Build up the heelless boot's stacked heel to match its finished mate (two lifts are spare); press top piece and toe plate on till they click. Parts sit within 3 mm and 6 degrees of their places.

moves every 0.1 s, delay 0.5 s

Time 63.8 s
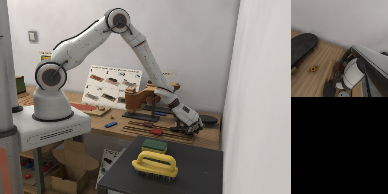C517 R566641548509596528591503459021t524537655i524596656m509563590r486559580l469559572e468499515

R461470510492517505500
R458471513490518507500
R456471515489518509500
R456471518490518510500
R457472521492519510500
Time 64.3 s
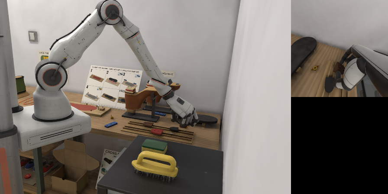C517 R558630550511596526587503451021t524538655i524596656m509564589r486561579l469559572e459490516

R458475523494519509500
R458475525496519506500
R459476527499519504500
R461477529500519503500
R463480531500519502500
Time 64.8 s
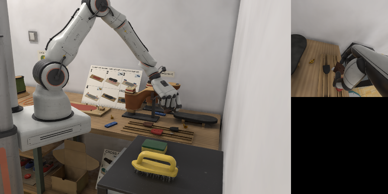C517 R534612557506600505562500422021t524538655i524596656m509564588r486561579l469559572e444484524

R464482534500519502500
R464485537500519502500
R467488539500519501500
R468491541501519501500
R470493543501519502500
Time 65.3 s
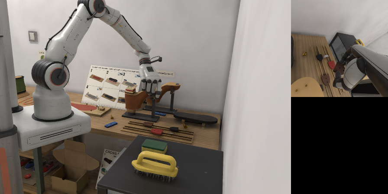C517 R514600570500600500534500406021t524538655i524596656m509564588r486561579l469559572e439485531

R473496544501518502500
R476500542501517501500
R480502536501513501500
R486502528502509501500
R491502520
